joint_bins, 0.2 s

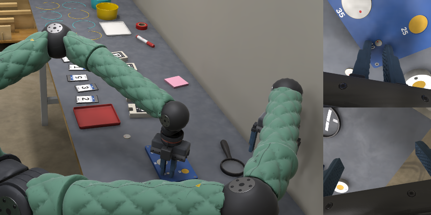R joints -10 112 13 100 111 -88 14, 644 -660 147, 0 0 -100, 0 -100 0, 110. L joints 107 -10 -96 93 106 -81 111, 526 -388 24, 0 0 -100, 17 -98 0, 18. Torso joints 461. Camera -557 -920 984, 76 40 -52, 51 -85 9

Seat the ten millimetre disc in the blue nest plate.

128 128 128 128 128 128 128 255 128 130 133 128 134 126 131 42 128
